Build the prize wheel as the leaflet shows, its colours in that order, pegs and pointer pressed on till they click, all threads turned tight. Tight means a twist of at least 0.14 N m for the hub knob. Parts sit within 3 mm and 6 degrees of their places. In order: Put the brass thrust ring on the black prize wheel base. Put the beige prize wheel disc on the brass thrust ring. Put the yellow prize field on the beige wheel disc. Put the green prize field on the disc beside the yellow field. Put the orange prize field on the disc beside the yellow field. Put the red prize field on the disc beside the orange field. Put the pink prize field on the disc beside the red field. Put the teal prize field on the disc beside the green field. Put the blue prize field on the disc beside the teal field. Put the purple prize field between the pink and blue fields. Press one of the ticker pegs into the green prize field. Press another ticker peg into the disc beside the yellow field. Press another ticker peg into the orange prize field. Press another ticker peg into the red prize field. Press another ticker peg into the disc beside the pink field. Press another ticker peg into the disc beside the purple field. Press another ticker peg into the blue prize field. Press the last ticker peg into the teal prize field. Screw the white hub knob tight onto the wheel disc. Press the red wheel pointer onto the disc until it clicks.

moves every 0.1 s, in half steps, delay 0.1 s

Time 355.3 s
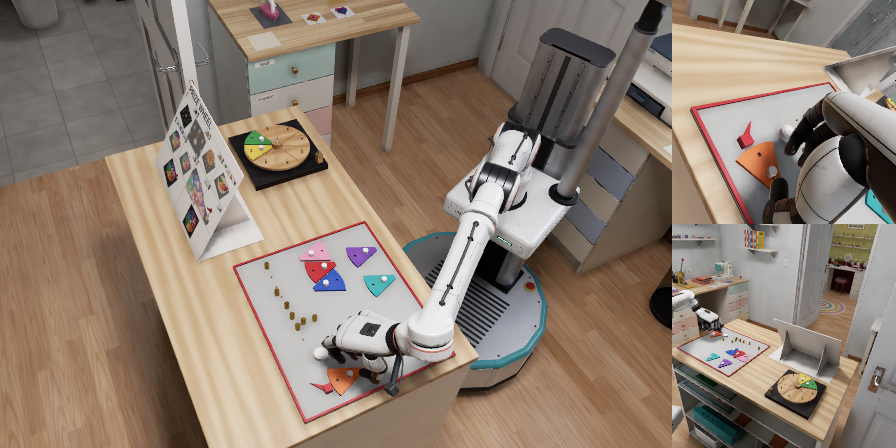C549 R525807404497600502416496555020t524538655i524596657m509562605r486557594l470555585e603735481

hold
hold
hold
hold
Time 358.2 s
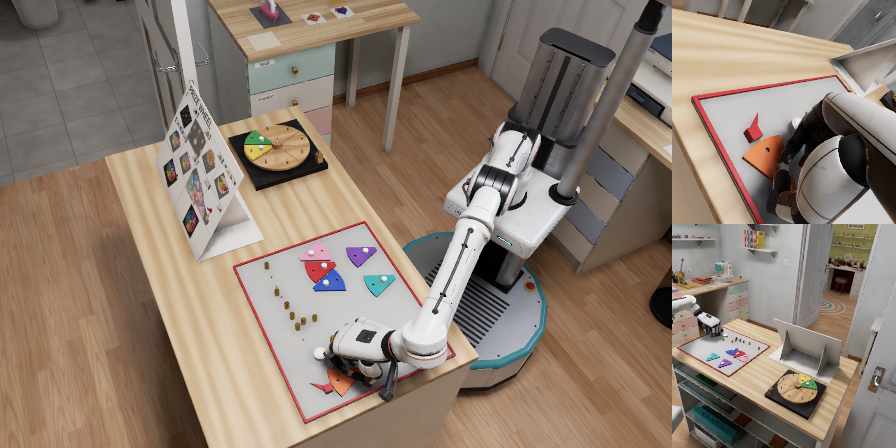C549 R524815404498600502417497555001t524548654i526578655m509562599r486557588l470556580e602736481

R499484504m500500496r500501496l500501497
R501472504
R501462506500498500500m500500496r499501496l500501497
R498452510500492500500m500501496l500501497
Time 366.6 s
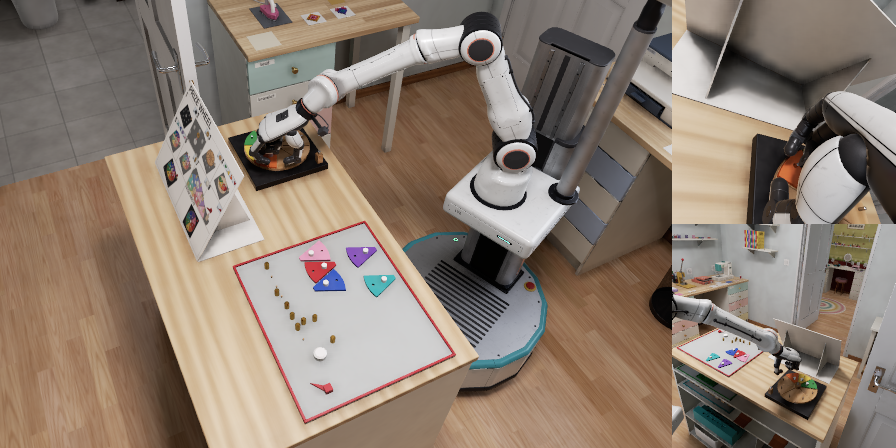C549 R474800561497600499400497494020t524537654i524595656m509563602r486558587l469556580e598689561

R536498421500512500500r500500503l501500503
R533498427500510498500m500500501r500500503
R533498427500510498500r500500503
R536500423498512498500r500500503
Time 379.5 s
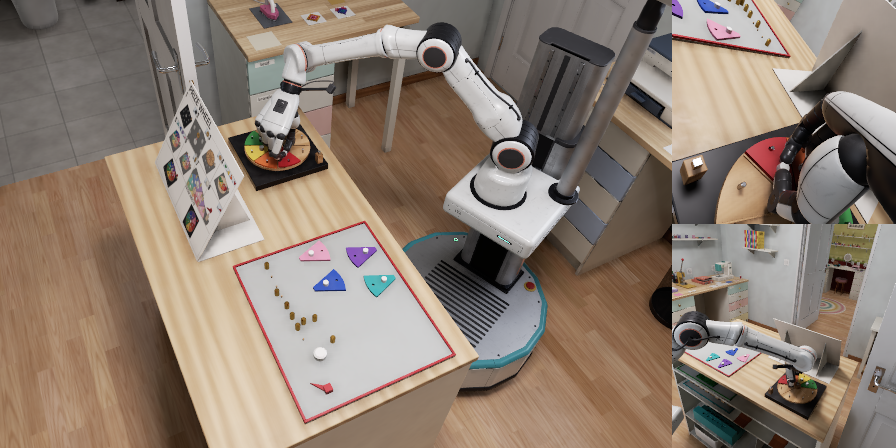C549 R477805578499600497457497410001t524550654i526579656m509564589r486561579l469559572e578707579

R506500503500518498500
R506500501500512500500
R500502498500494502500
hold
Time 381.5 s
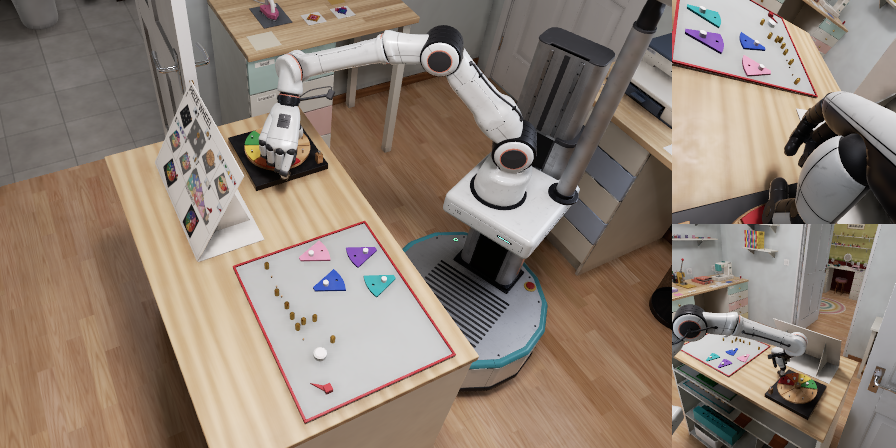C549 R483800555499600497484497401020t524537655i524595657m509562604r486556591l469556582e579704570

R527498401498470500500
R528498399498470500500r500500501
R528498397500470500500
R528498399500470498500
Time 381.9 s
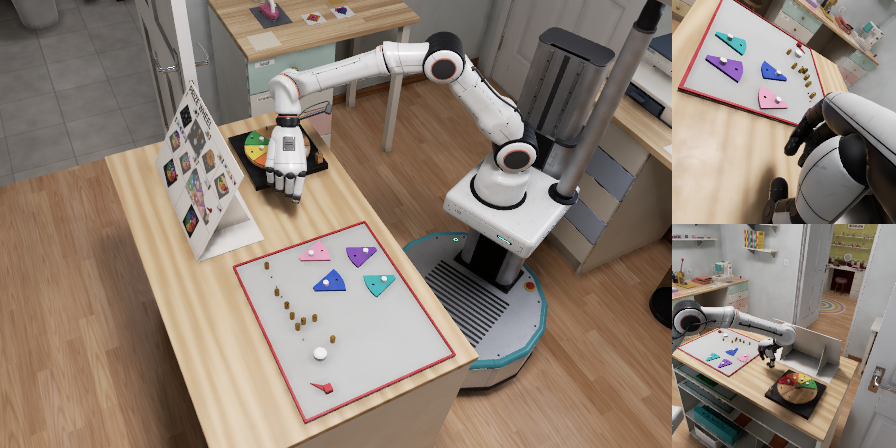C549 R488800533500600497508497400020t524537655i524596657m509562605r486557594l470556584e578703561

R527496401498470498500
R527498401498470500500
R528500399498470500500
R528502399498470500500
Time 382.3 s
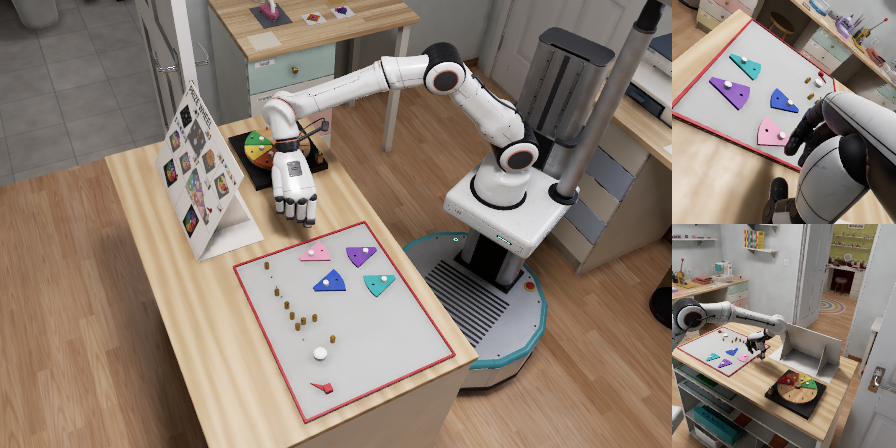C549 R494800510501600498530498405020t524537655i524596657m509562605r486557594l470556584e577704551

R526512407498470500500
R523522425498472500500
R514534452498478500500
R508538479498484500500
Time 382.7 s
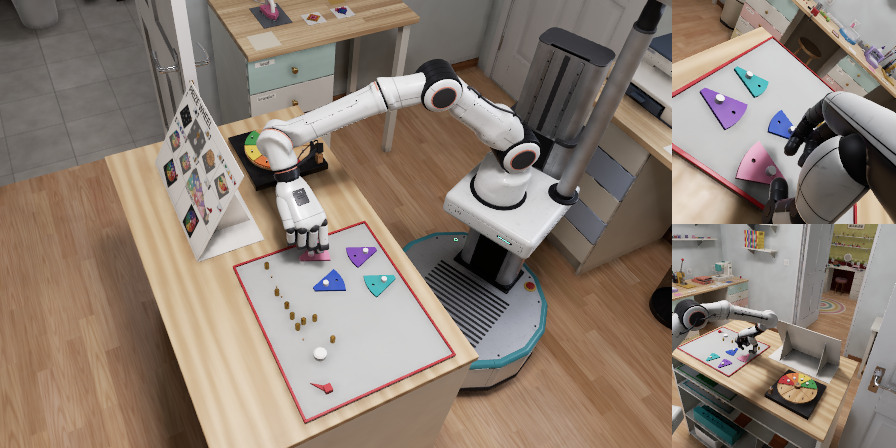C549 R499805491501600498553498415020t524537655i524596657m509562605r486557594l470556584e572711540

R505526497498490500500
hold
hold
hold
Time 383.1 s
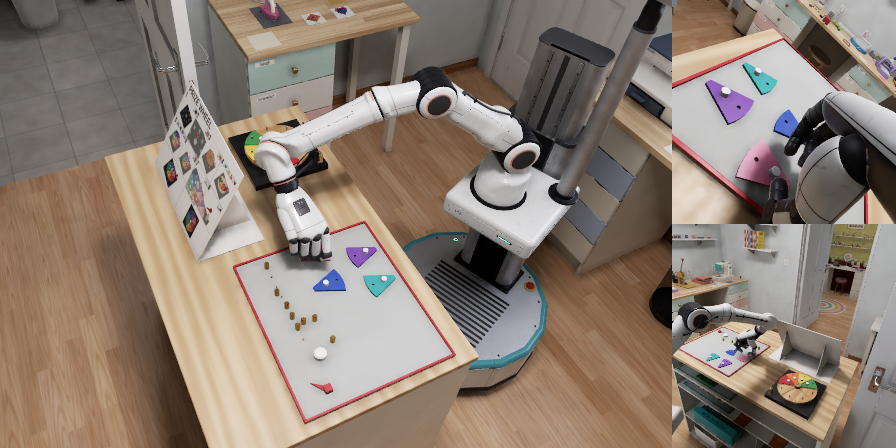C549 R500809490502600497556497417020t524537655i524596657m509562605r486557594l470556584e571713539

R502504498t500503500i500497500
R504512499t500505500i501495500
R504516499i501495500
R502516500t500503500i501495500
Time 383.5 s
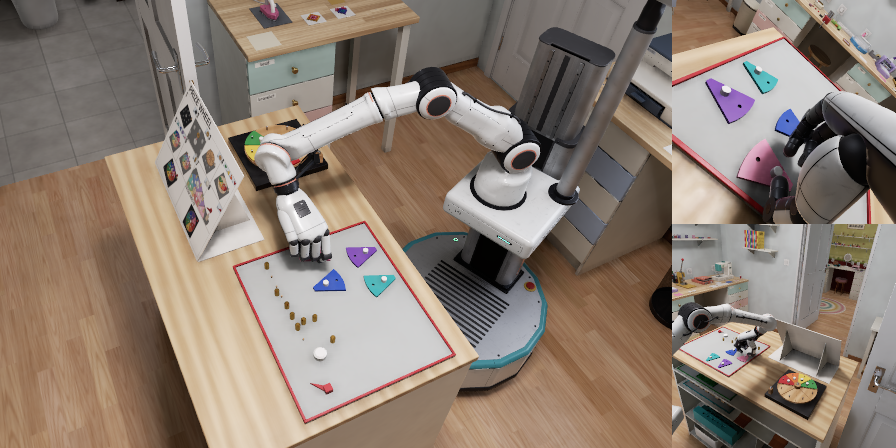C549 R500811490502600497556497417015t524541655i524592657m509562605r486557594l470556584e571713539

R502514500t500502500i500495500
R502512500i500495500
R502510500t500502500i500495500
R502508500t500503500i501495500
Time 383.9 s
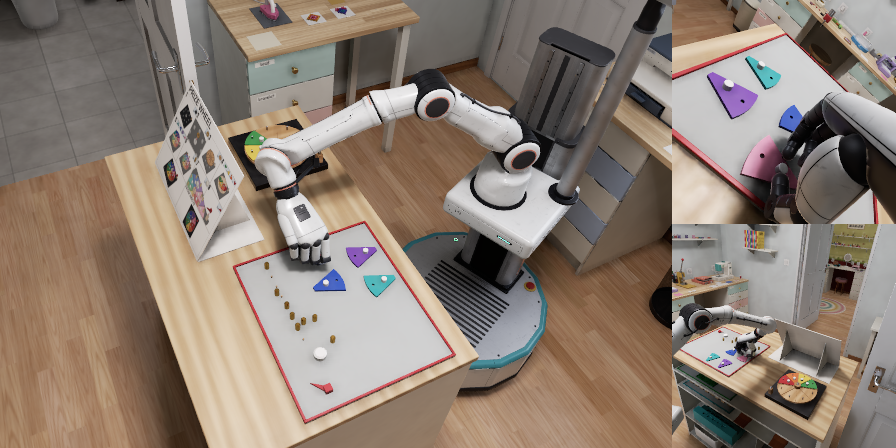C549 R500814490502600497556497417009t525544655i525586657m509562605r486557594l470556584e570715539

R502504500t500504500i501495500
R502504502t500504500i501495500
Rt500504500i500495500
Rt500504500i500495500
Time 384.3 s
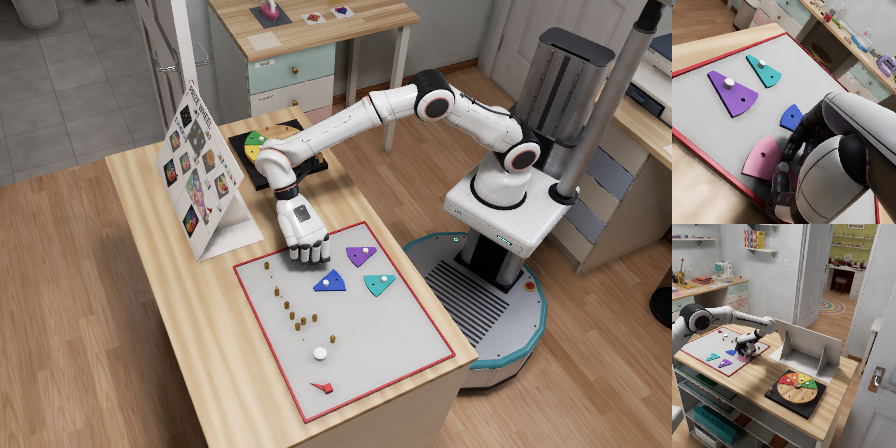C549 R500815490502600497556497417003t524547655i526581656m509562605r486557594l470556584e569715539

R504504501t500501499i500499499
Rt501505497i501495497m500500497r500501497l500500497
Rt501509495i501492495m500500495r500500496
Rt501510496i501491496r500500496l501501496
Rt501510496i502491496m500500495r500500496l501501496
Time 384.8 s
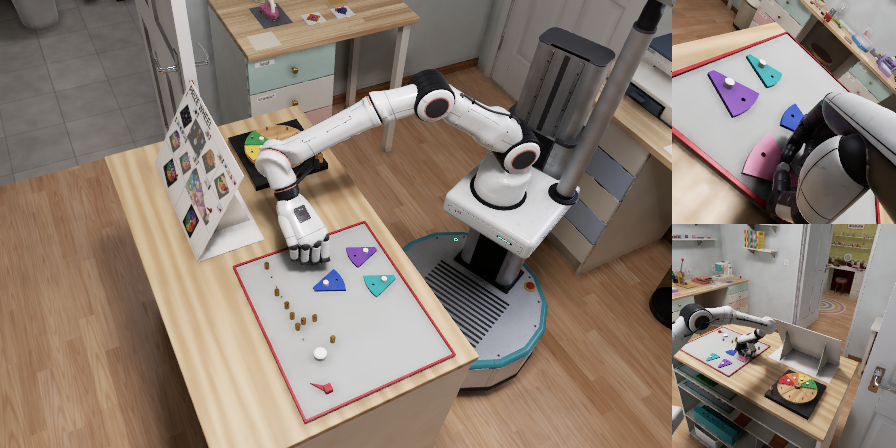C549 R500815490502600497556497417001t524549653i526579655m509562602r486557591l470556582e570715539

R502496502m500500496r500500496
R502490502i502491496m500500496r500500496l500501497
R502480500m500500496r500501496l500501497
R502468500500502500500m500500496r500501496l500501497
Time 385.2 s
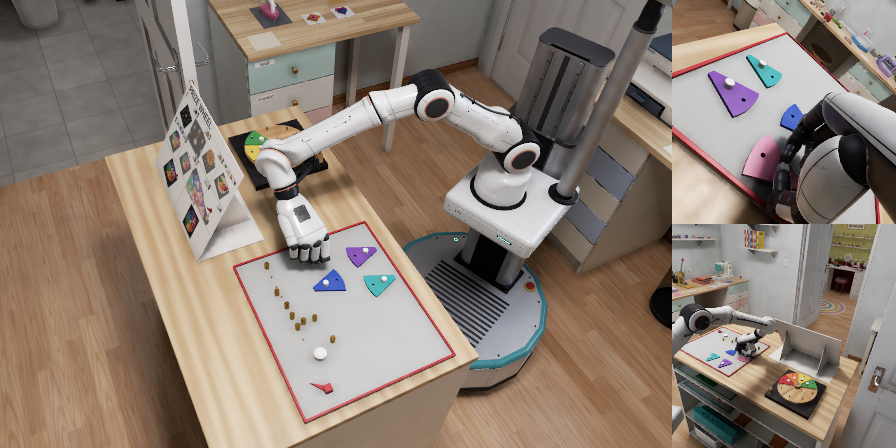C549 R500814490502600497556497417000t524549654i527579656m509562597r486557587l470557578e570715539

R501458506500510500500t501510496m500500496r499501496l500501497
R499448516500516500500m500500496r499501496l500501497
R496444544500520500500
R490446571500520500500m500501497r500502498l500501498
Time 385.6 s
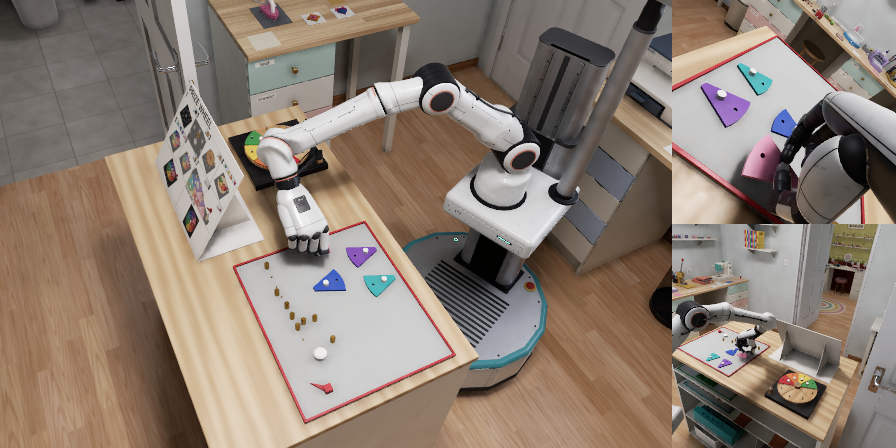C549 R500806492502600497551497414000t524549654i527579656m509562592r486558582l469559574e573710541

R486462593500520498500
R484478603500520498500
R483490607500520500500t502510496m500501500r499502499
R483494609500520500500
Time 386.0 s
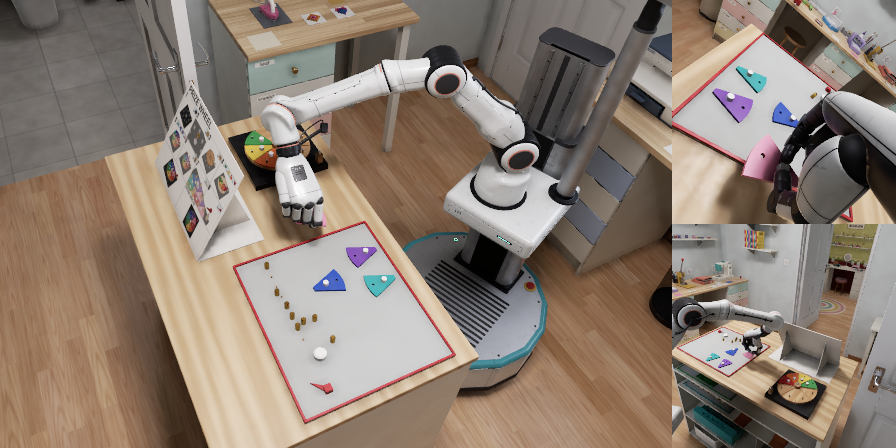C549 R496797513501600497534496406001t524549654i527579656m509563589r486560580l469560572e577703553

R485498607502520498500
R483500609502520498500
R484498605502520500500
R484500605502520500500
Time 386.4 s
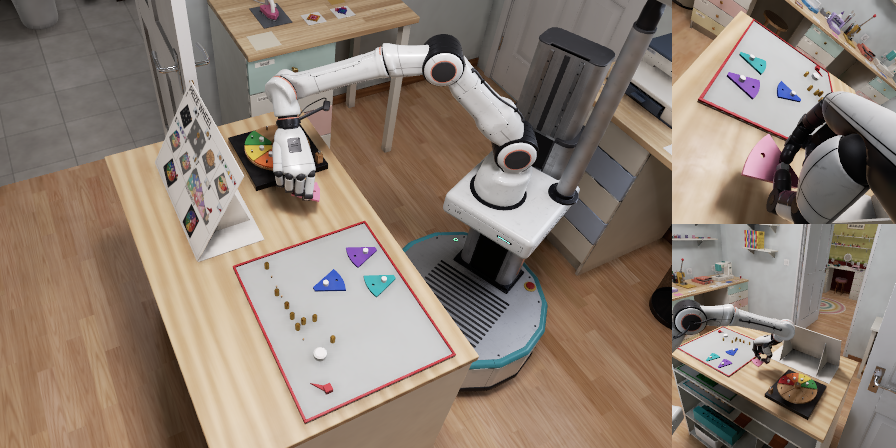C549 R492797534501600496521496402001t524549654i527579656m509564589r485561579l469560572e577704560

R485498607502520500500
R483500609502520500500
R483498607502520500500
R483498607502520500500
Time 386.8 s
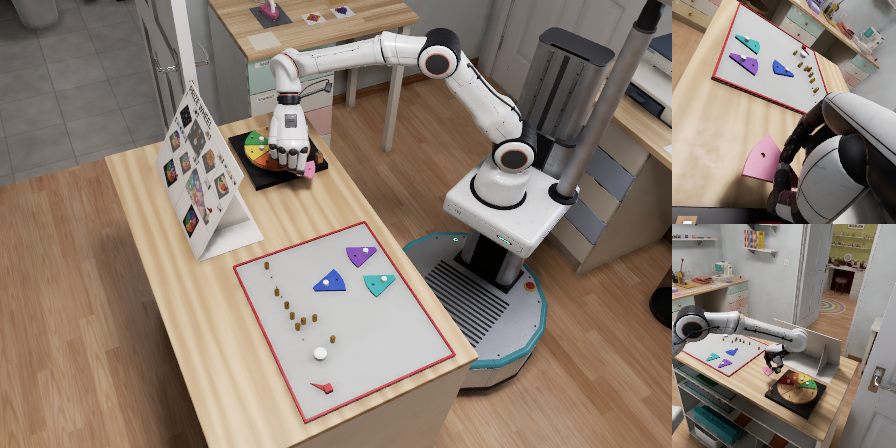C549 R488797558501600496505496400001t524549654i527579656m509564589r485561579l469560572e577706570

R485498601502520500500
R486502591502520500500
R492510568502516500500
R495516540504512503500
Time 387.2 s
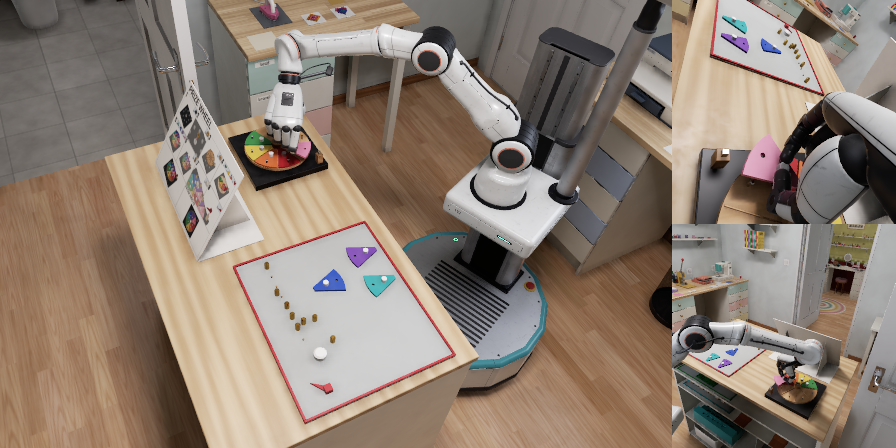C549 R484797580501600496489496401001t524549654i527579656m509564589r485561579l469560572e575711580

R497512516
R502502502502502500500
hold
hold
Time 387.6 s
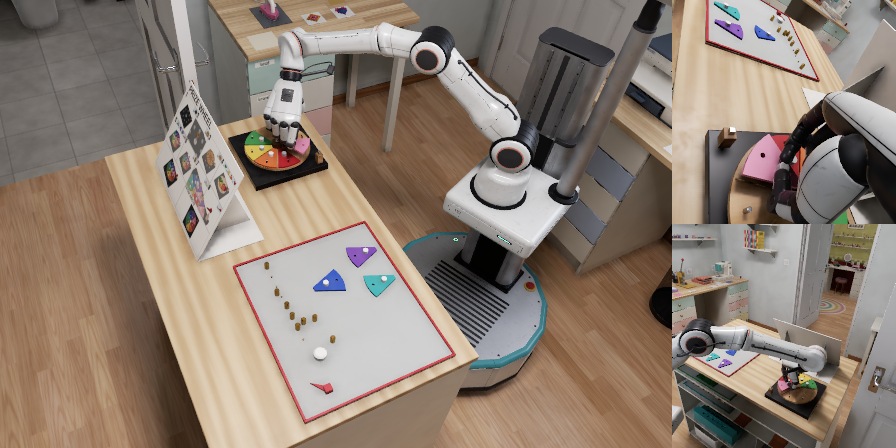C549 R483800586500600496484497401001t524549654i527579656m509564589r485561579l469560572e575712583

hold
hold
R500500498502504502500
R498502498500508502500
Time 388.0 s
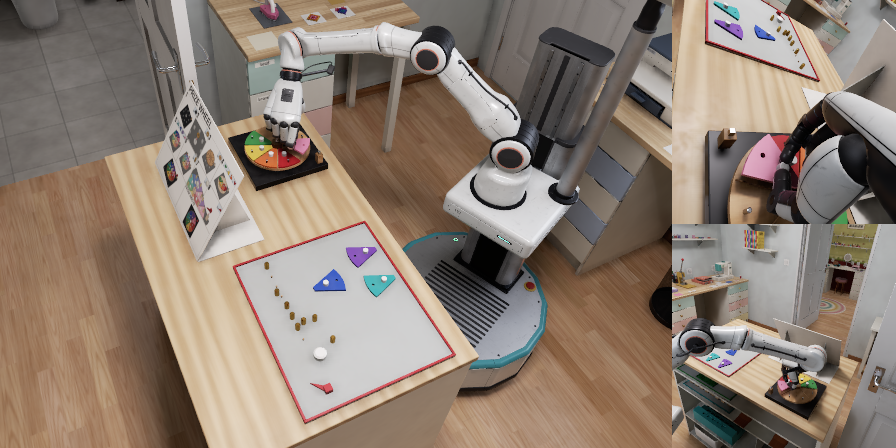C549 R483800586500600497482497402001t524549654i527579656m509564589r485561579l469560572e576711582

R500504498500508500500
R502506500
R502504500
R502504500
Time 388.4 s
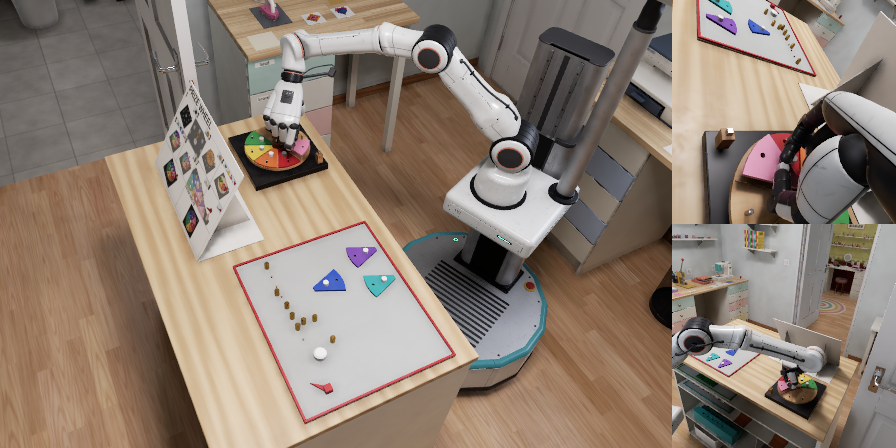C549 R483801586500600497479497402001t524549654i527579656m509564589r485561579l469560572e576710582

R502506498
R501506496
R500504498
R502502500
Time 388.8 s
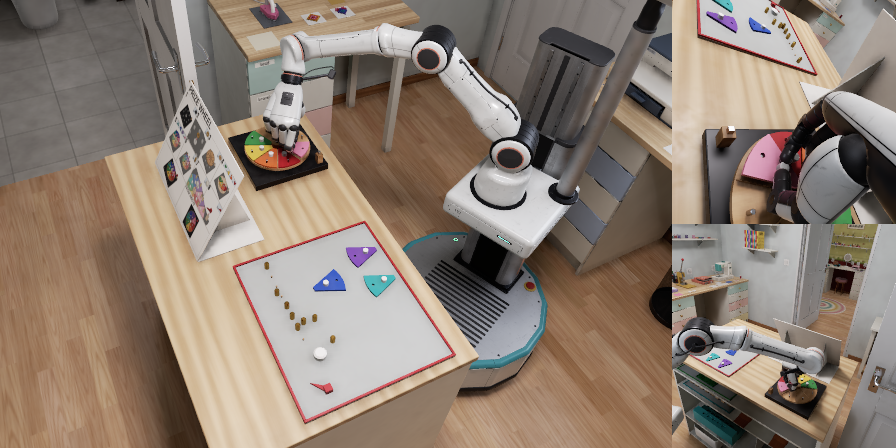C549 R483803586500600497479497402001t524549654i527579656m509564589r485561579l469560572e576711582

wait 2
R502498498
hold
R502500498500498500500
R503506496500492500500
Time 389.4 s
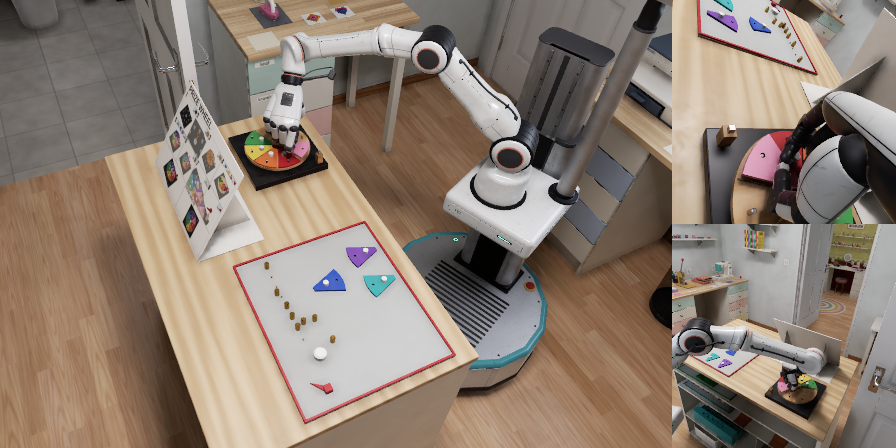C549 R483803586500600497479497402001t524549654i527579656m509564589r485561579l469560572e576711582

R503510496500490500500
R502508500500506500500
R503502505500520500500
R502502502500504500500
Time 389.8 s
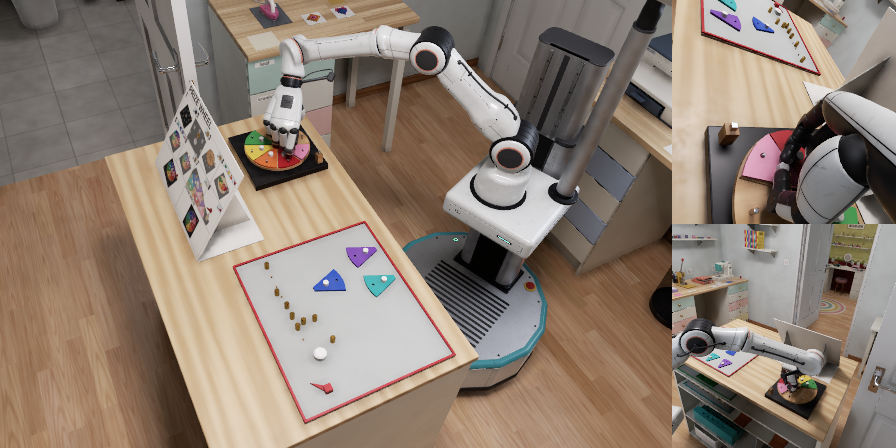C549 R483805586500600497476497403001t524549654i527579656m509564589r485561579l469560572e576711583

R501502494500482502500
R501502494500490500500
R502500500500506500500
R502502502500508500500
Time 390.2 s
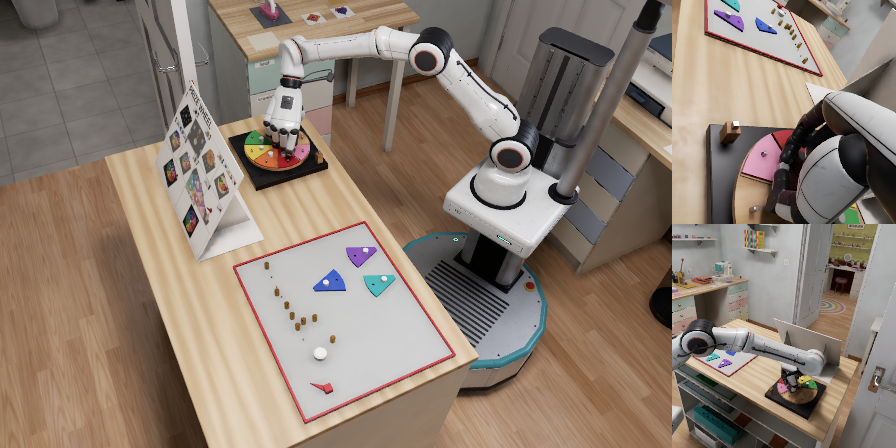C549 R483806585500600497482497402001t525549654i527579656m509564589r485561579l469560572e575712583

hold
R502500500
hold
Rt502507497i501493496
R502498500t500503499i500497499
R502496500t500499500i500501500
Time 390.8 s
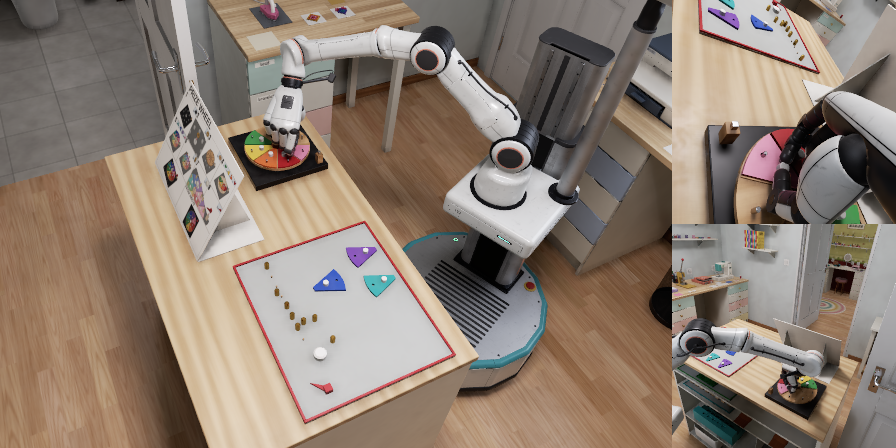C549 R483806586500600497479497402001t525549654i527579656m509564589r485561579l469560572e575712583

Rt500499500
Rt500498500i500502500
Rt500498500i500502500
R503494496t500494500i499508500m500499502r500499502l500499502
R505478493t499489500i498514500m500499508l500500504
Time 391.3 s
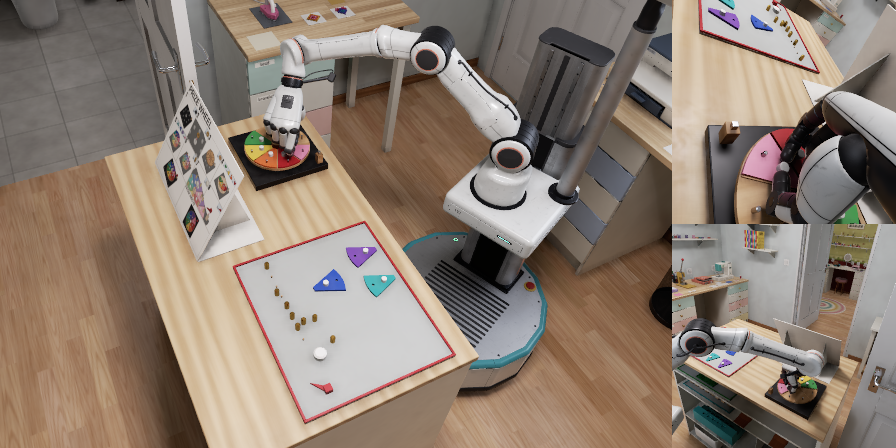C549 R483805586500600497479497402005t524546654i526582656m509564589r485561579l469560572e576712583

R511466484t500491501m500497511r500497508l500498505
R526472454t500496500m500498511r500498505l502497508
R542490424m499500508r501496506l501498505
R551496407t500501500r501498505l501500504
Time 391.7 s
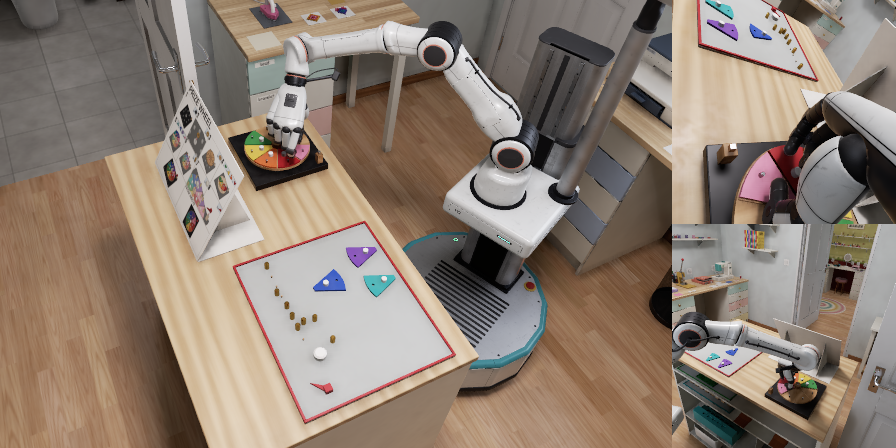C549 R488801576500600497479497402020t524537654i525595656m509561602r486557587l469556580e581703577

R553496408m500501503l500500502
R555498406r500500503l500500502
R555498404m500500501r500501502
R555498404r499501502l501499502
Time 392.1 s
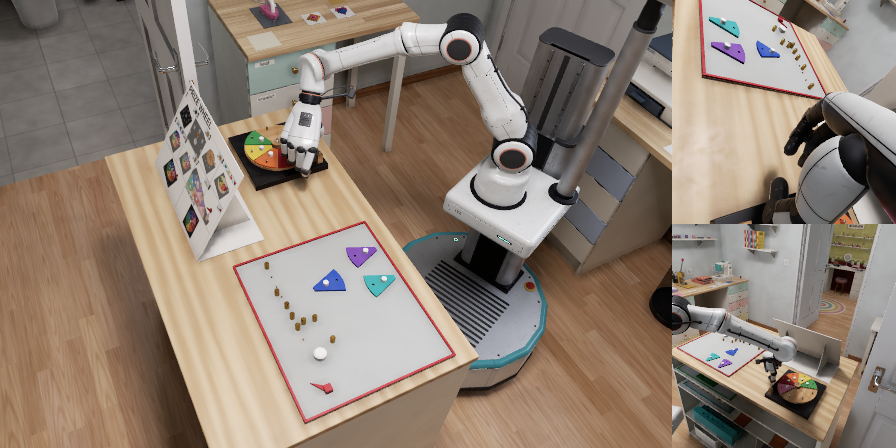C549 R500801555499600498479498402020t524538655i525596656m509562605r486556591l469557583e592693568

R555498404498498500500r499501502
R555498404
R553496404
R553496406
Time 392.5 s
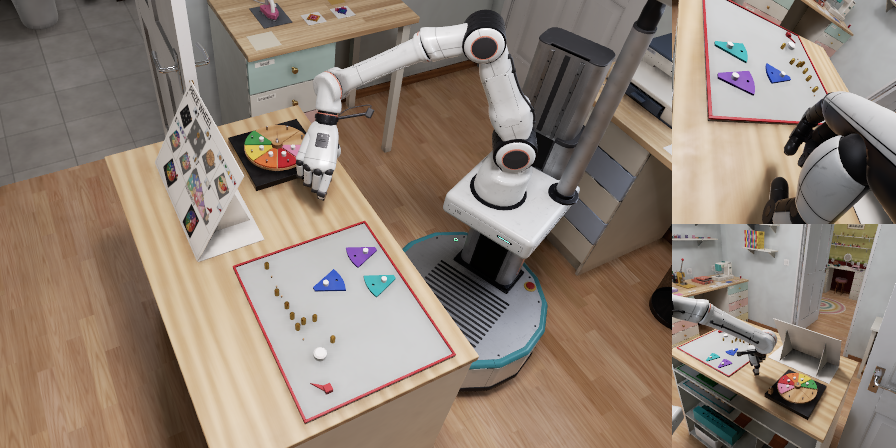C549 R511801534500600498480498402020t524538655i525596656m509562605r486557593l470556584e602686560

R555498404
R553498408
R553498406
R553498406
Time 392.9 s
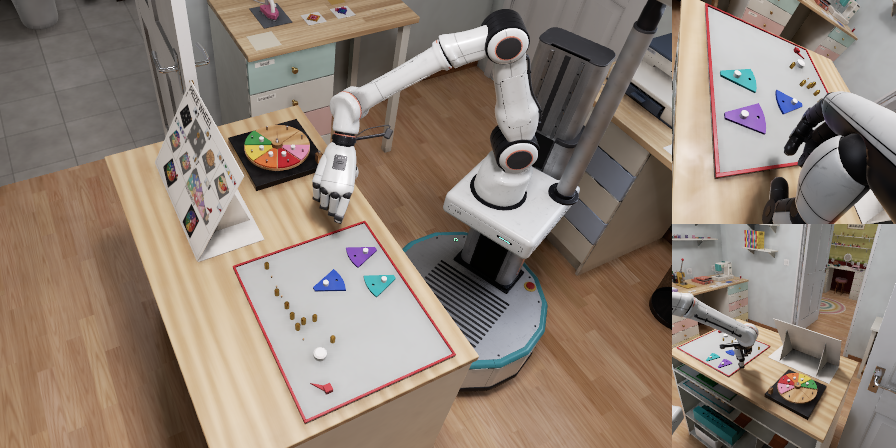C549 R522801516500600498480498402020t524538655i525596656m509562605r486557593l470556584e610683555

R555498406
R553496406
R553498406
R553498404
